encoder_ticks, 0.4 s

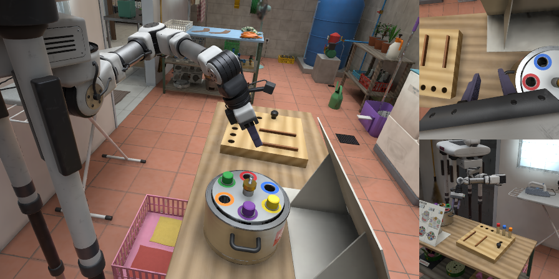R joints -21 100 82 132 104 76 -67, 552 -338 195, 32 -37 -87, -75 -66 1, 40. Torso joints 637. Base. Camera -50 -595 570, 70 48 -52, 60 -80 7
1812,3186,2977,3550,3229,2917,1287,40,637,0,0,2048

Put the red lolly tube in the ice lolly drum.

1689,3172,2988,3520,3239,2909,1329,40,637,0,0,2048
